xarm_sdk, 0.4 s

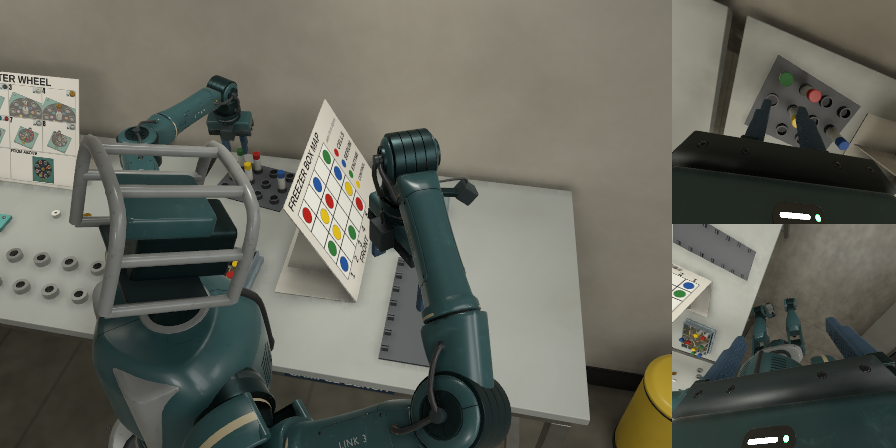R 328 -128 447, 0 0 -100, 0 -100 0, 110. L 373 739 101, 12 16 -98, 83 -56 1, 36. Base. Camera -34 -644 1122, 33 66 -68, 88 -47 -2
right.set_servo_cartesian([328.1, -128.3, 446.8, -180.0, -0.1, 0.0])
right.set_gripper_position(850)
left.set_servo_cartesian([372.8, 739.2, 101.4, 179.6, -11.3, 56.3])
left.set_gripper_position(276)
base.move(0.0, 0.0, 0.0)

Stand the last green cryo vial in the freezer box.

right.set_servo_cartesian([328.2, -128.4, 446.7, -180.0, 0.0, 0.0])
left.set_servo_cartesian([392.2, 774.6, 99.9, 179.7, -12.7, 62.8])
